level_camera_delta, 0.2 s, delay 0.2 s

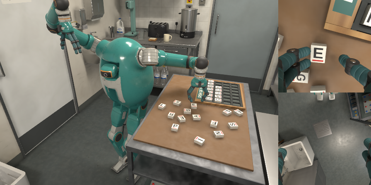R -393 292 1091, 0 100 0, 78 0 -62, 126, tips 0 -75 146, 12 74 147, -12 74 147. L 340 612 1051, 0 100 -1, 99 0 -15, 47, tips 0 33 146, 12 -31 147, -12 -31 147. Base. Camera 679, -1 47 88, 100 2 0

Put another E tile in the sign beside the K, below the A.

R500500500 L490506495500506501501t500500500i500500500m500500500
